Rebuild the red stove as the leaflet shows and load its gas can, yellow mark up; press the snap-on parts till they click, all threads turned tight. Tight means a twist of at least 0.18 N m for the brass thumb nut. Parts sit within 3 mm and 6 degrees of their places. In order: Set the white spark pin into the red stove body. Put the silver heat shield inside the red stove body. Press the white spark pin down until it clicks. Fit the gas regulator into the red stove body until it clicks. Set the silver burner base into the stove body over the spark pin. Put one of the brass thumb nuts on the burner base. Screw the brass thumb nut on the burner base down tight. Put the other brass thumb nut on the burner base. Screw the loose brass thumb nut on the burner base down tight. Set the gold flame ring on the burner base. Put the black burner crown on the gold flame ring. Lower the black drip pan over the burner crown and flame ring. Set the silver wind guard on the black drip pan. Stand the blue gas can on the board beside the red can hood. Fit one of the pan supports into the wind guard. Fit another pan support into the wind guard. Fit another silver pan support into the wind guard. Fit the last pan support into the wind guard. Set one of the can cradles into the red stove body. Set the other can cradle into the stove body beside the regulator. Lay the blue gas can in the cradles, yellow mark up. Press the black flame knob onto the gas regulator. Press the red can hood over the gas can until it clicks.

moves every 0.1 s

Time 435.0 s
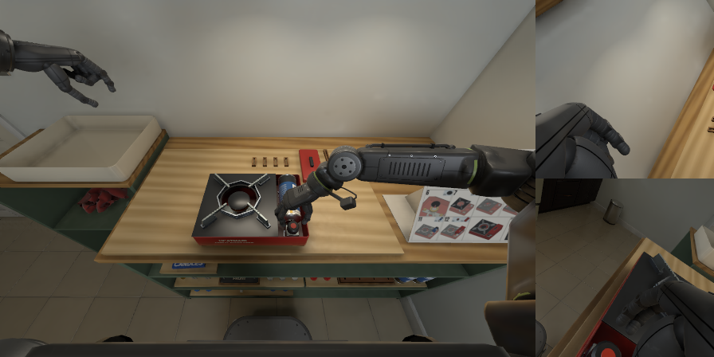C548 R517609308501598481400501500043t513511604i520567605m505567605r491534556l482533550e606550289 L410543348517595526450531419022t512485605i513437606m505463562r492466555l482467550e374538252 E500548

R501477499
R501487498
hold
hold
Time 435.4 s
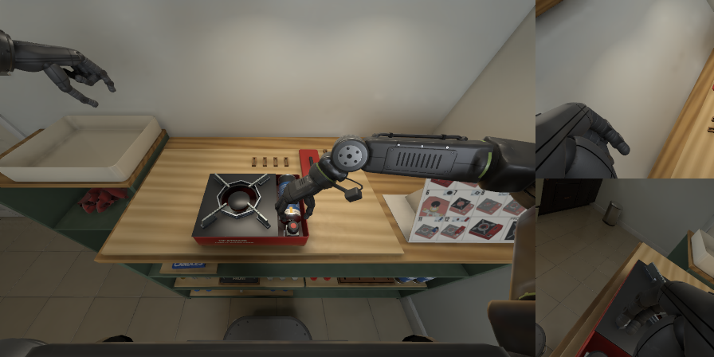C548 R518603308501598481400501500043t513511604i520567605m505567605r491534556l482533550e606548288 L410543348517595526450530419022t512485605i513437606m505463562r492466555l482467550e374538252 E500548

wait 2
Rt500498501i499503501m500496498
Rt500491501i498511501m499482490
Rt500484500i495518500m499472474
Rt500481499i495518498m500475466
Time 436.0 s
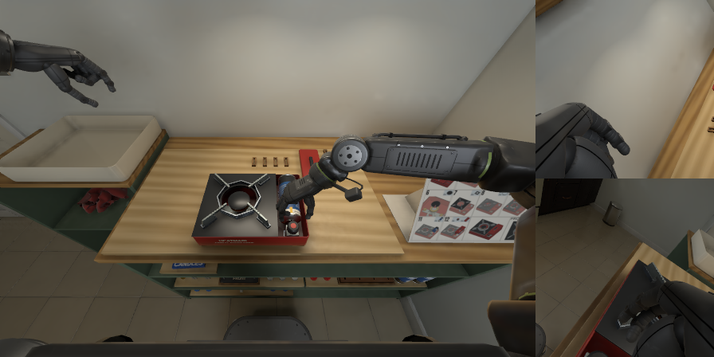C548 R518603308501598481400501500047t513504605i518577607m504550595r491534556l482533550e606548288 L410543348517595526450530419022t512485605i513437606m505463562r492466555l482467550e374538252 E500548

Rt500485498i495512497m501486471
Rm501497482
Rm500499491
Rt500499500
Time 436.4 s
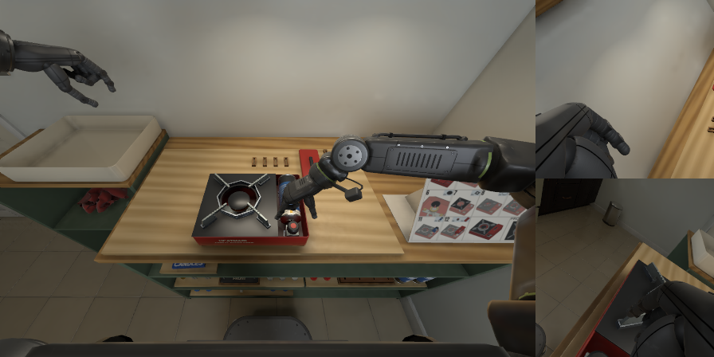C548 R518603308501598481400501500059t513490603i513586605m505537565r491534556l482533550e606548288 L410543348517595526450530419022t512485605i513437606m505463562r492466555l482467550e374538252 E500548

R502500501500501500500t500502501i499497501m500500498
R505502512501507500500t500505501i500495500
R510504525501514499500e502496497
R516507540502523498500t500505501
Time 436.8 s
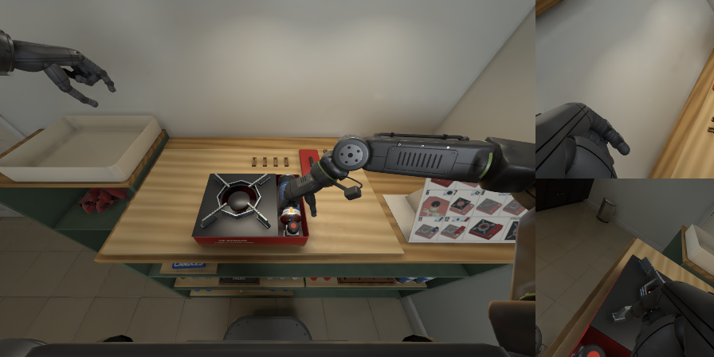C548 R519604312500598482400502507052t513493604i513580606m505537563r491534556l482533550e607548287 L410543348517595526450530419022t512485605i513437606m505463562r492466555l482467550e374538252 E500548

R520509551503530497500t500507501i500497500
R522510558504533497500t500521501i500482501m500500498r500500498l500500498
R523510561504535497500t500503500i500498500m500500499r501500500l501500500
R523510561505535497500i500504499m500499500r501500500e493493506
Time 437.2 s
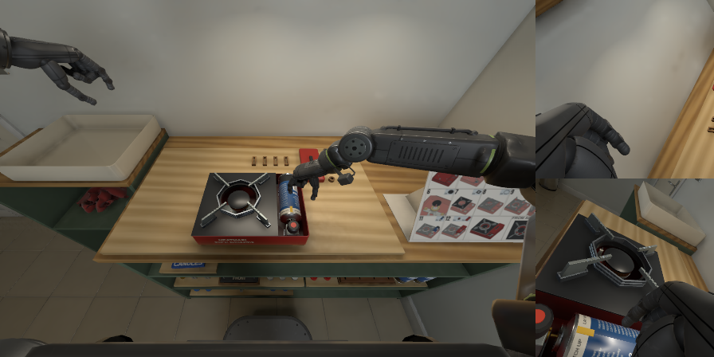C548 R525607330498599485409504542033t513507606i513569606m505537561r492534555l482533549e607546287 L410542348517595526450530419022t512485605i513437606m505463562r492466555l482467550e374537252 E500548

R523511561505535497500i500510499m500500501r500500501l500500501e488490510
R523511561505535497500e485493513
R522511562505535497500e481495516
R522510562505536497500
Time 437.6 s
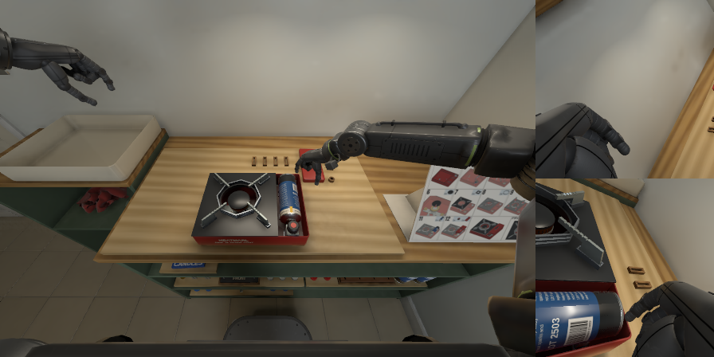C548 R533611352496599490434505575046t513499605i513580605m505537562r492534555l482533550e603544290 L410542348516595526450530419022t512485605i513437606m505463562r492466555l482467550e374538252 E500548

R522510562505536496500
R522510562504536496500
R522511561504535496500e465507524
R521511559505534497500e461510525
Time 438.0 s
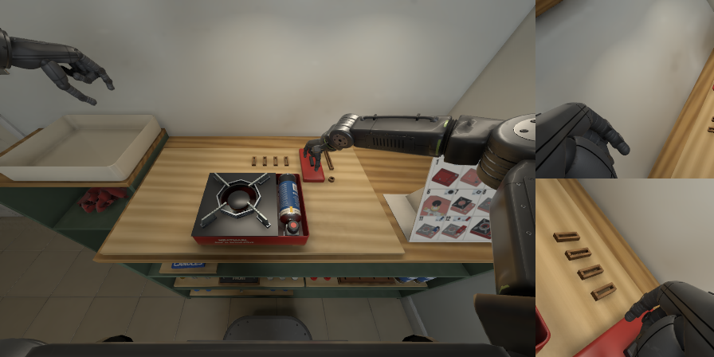C548 R541615373497600495471504595047t513499605i513580605m505537562r492534556l482533550e593544298 L410542348516595526450530419022t512485605i513437606m505463562r492466555l482467550e374537252 E500548

R520512555505532497500e459512523
R515515541504525497500
R510518526503516498500
R505515512
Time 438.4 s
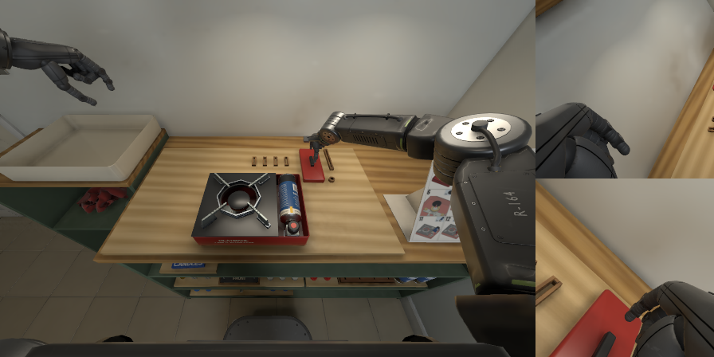C548 R546620389499600499501501600047t513499605i513580605m505537562r492534556l482533550e582549304 L410543347516595526450530419022t512485605i513437606m505463562r492466555l482467550e374538252 E500548

hold
hold
hold
hold
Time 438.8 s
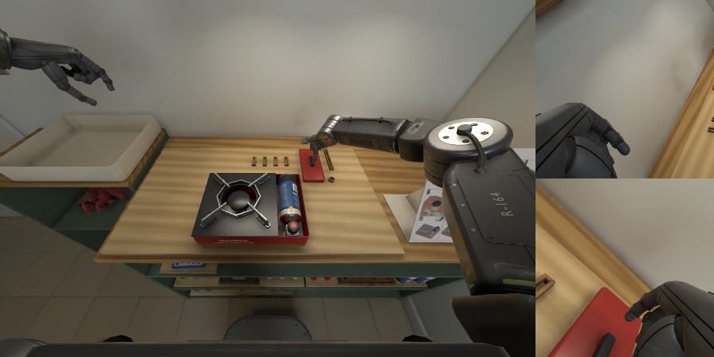C548 R547622390500600500504500600047t513499605i513580605m505537562r492534556l482533550e580550305 L410542347517595526450531419022t512485605i513437606m505463562r492466555l482467550e374538252 E500548

R501509498
R501517498
R501523497
R501522498
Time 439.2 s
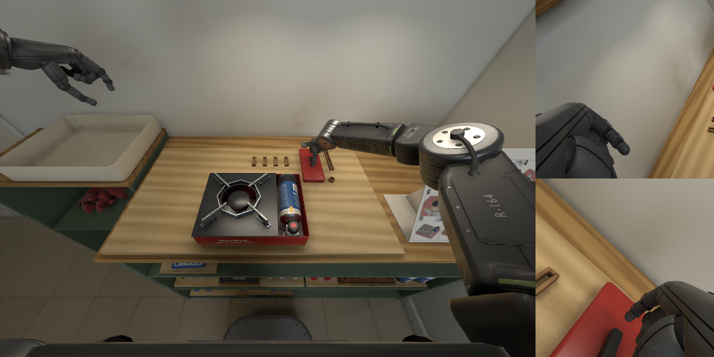C548 R547627390500600500503500600047t513499605i513580605m505537562r492534556l482533550e580553305 L410543347517595526450531419022t512485605i513437606m505463562r492466555l482467550e374538252 E500548

R501515498
hold
hold
hold
hold
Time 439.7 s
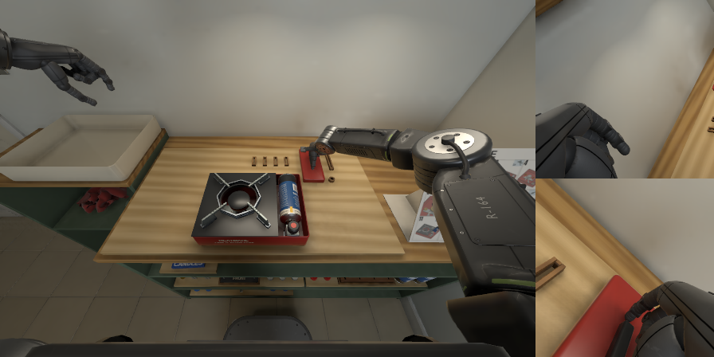C548 R547631390500600500503500600047t513499605i513580605m505537562r492534556l482533550e579556305 L410543347517595526450531419022t512485605i513437606m505463562r492466555l482467550e374538252 E500548

R501500499
Rt500504500i500494500
hold
Rt500504500
Rt500504500i500495500
Ri500494500
Rt500503500
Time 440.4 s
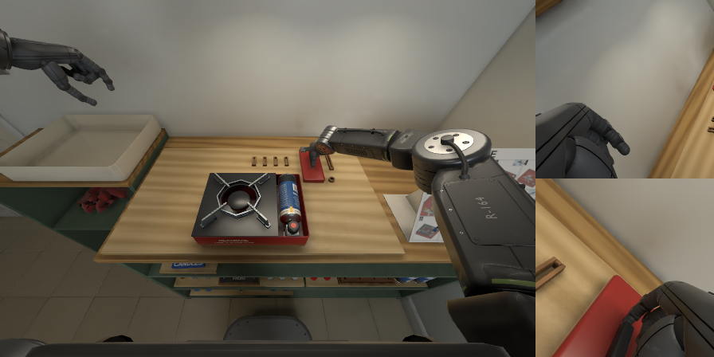C548 R547631390500600500503500600037t513505605i513571605m505537562r492534556l482533550e579556305 L410543347517595526450530419022t512485605i513437606m505463562r492466555l482467550e374538252 E500548

Rt500503500i499500500
Rt500504500i500495500
Rt501516499i502483498m500500498r500500498l500500498
Rt502527496i503472494m500500497l501500498
Rt502530495i503469493r500500497
Rt502532494i503469492m500500497l501501498
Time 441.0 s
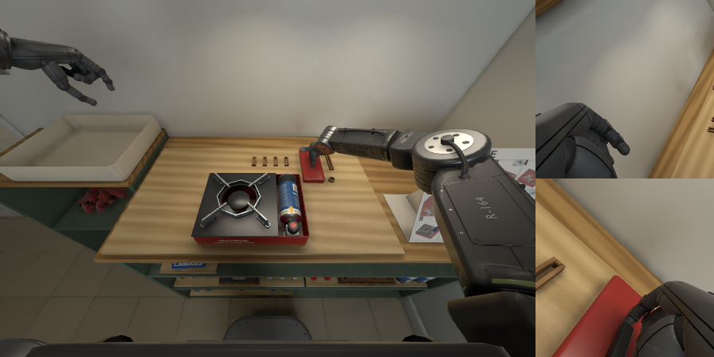C548 R547631390500600500503500600034t513507605i513569605m505537560r492534554l482533548e579556305 L410543347517595526450530419022t512485605i513437606m505463562r492466555l482467550e374538252 E500548

Ri503469492m500500497r500500498
Rr500500498l500500498
Rm500500497r500500498l500500498
hold
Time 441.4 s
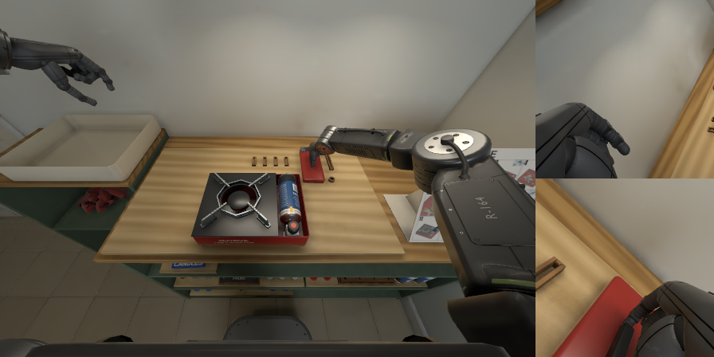C548 R547631390500600500503500600034t513507605i512569605m505537557r492534551l482533546e579556305 L410543347517595526450530419022t512485605i513437606m505463562r492466555l482467550e374538252 E500548

R501498498m500500498r500500498l500500498
R501490498m500500498r500500498
R501481498
R501472499
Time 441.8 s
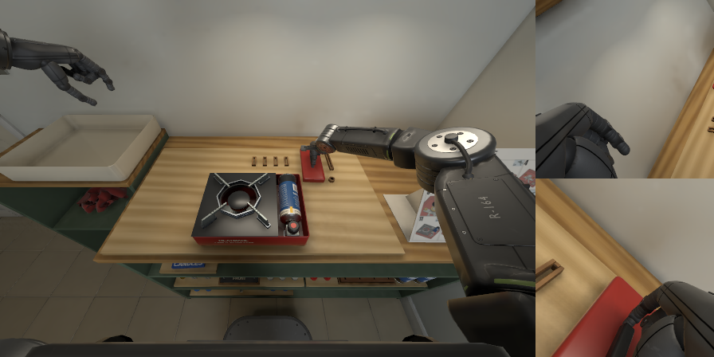C548 R547628390500600500503500600034t513506605i511569605m505537554r492534549l482533544e580554305 L410543347517595526450530419022t512485605i513437606m505463562r492466555l482467550e374538252 E500548

R500466498t501532493m500501498r500501499l500501499e504482498
R500456498500499500500e504475497
R499447496
R497439493
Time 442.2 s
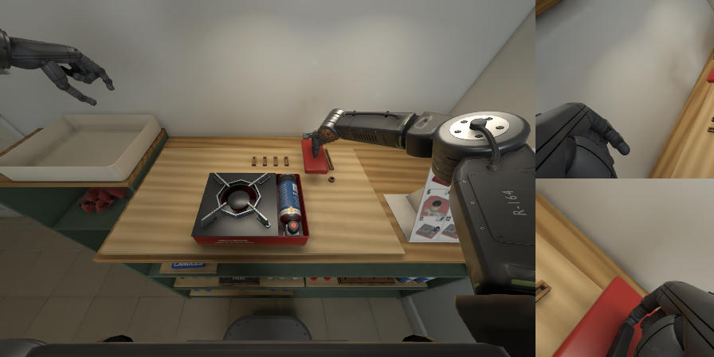C548 R547615390500600500503500600034t513507605i511569605m505538552r492534548l482534544e582546304 L410542347517595526450530419022t512485605i513437606m505463562r492466555l482467550e374538252 E500548

R494439486500499501500r500501499l500501499
R488447473e513468487
R481459461e514469485
R475475450e513473485
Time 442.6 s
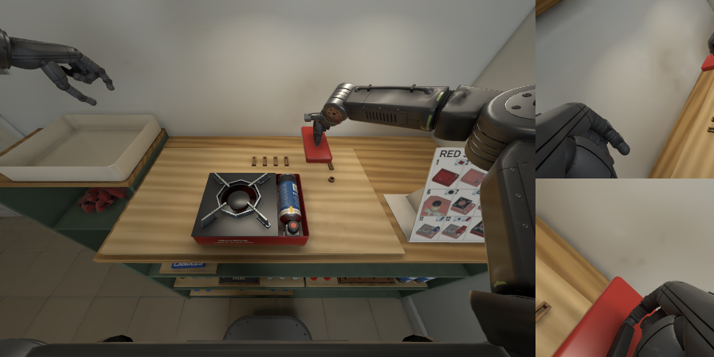C548 R543596383499600501502499600034t512507605i511569605m505538552r492535547l482535543e587535299 L410542347517595526450530419022t512485605i513437606m505463562r492466555l482467550e374538252 E500548

R471488444499499501500e511479487
R470496441e509484489
R470499440499499501500e506487491
R469500440e501488494
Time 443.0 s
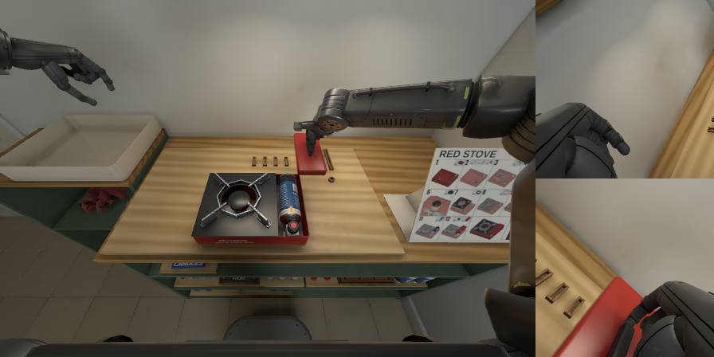C548 R533593364499600501501499600034t512507605i511569605m505538552r492535547l482535543e591528295 L410543347517595526450530419022t512485605i513437606m505463562r492466555l482467550e374538252 E500548

R469501440e498489496
R469503440499499500500t500531493i505469492r499501499e493491500
R471506444e491494503
R479518458499499501500e490502507
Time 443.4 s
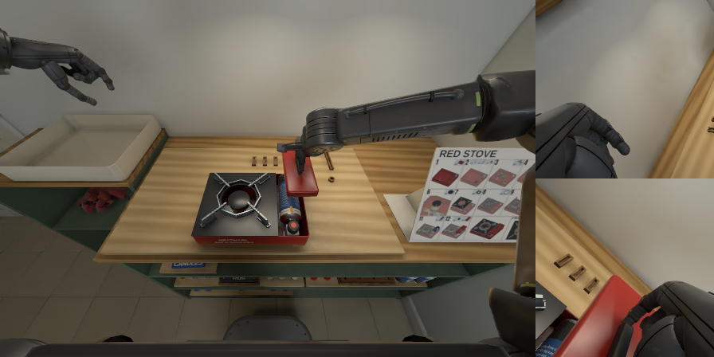C548 R522594344499600501500499600034t510507604i514569605m505538552r491536547l482535543e590525294 L410542348517595526450530419022t512485605i513437606m505463562r492466555l482467550e374537252 E500548

R488530475e491513511
R496535488499499501500t505531494e494517511
R500532495
R501521498
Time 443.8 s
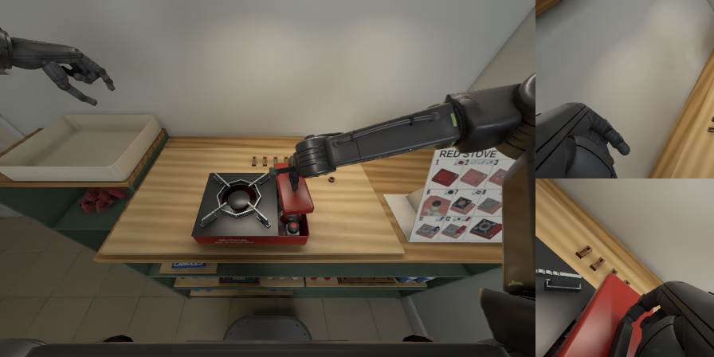C548 R519605338498600500500500600034t510507604i515569605m505538552r491536547l482535543e587529297 L410543348517595526450530419022t512485605i513437606m505463562r492466555l482467550e374537252 E500548

hold
hold
Rt505532494
hold
